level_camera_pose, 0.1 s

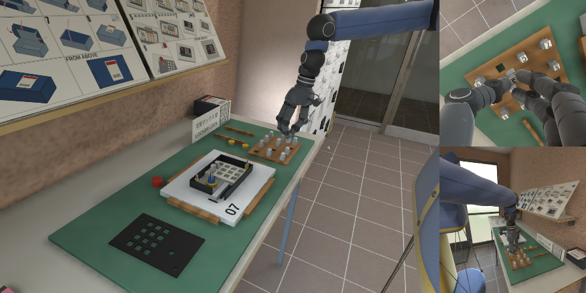R 282 429 972, -13 99 -2, -88 -13 -46, 2, tips 0 -13 177, 15 14 179, -15 9 177. Base. Camera 522, 3 46 89, 100 -6 0
R570607493487599498412487454002t500500500i500500500m500500500 B500500500

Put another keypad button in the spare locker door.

R560604486487599498412487455000t500504498i500496499
